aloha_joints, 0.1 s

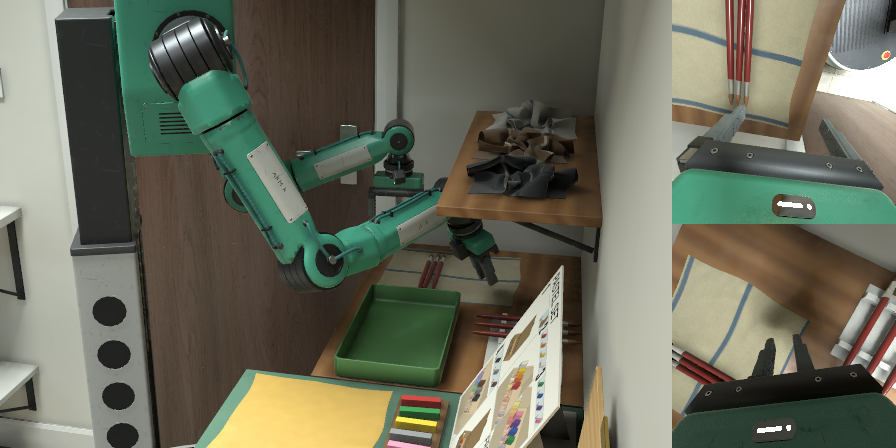R joints 26 10 -37 83 15 -75 20, 650 -72 859, 40 12 -91, 28 -96 0, 26. L joints 11 2 -11 102 4 -112 -99, 514 188 887, 1 0 -100, -94 35 -1, 110. Torso joints 803. Base. Camera 113 -1744 1629, 12 93 -35, 99 -13 -1
[0.194, 0.034, -0.190, 1.778, 0.077, -1.948, -1.723, 1.00, 0.455, 0.166, -0.652, 1.447, 0.255, -1.307, 0.347, 0.24, 0.803, 0.000, 0.000, 0.000]

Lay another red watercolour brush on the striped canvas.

[0.194, 0.034, -0.190, 1.778, 0.077, -1.948, -1.723, 1.00, 0.436, 0.173, -0.608, 1.456, 0.185, -1.331, 0.461, 0.24, 0.803, 0.000, 0.000, 0.000]
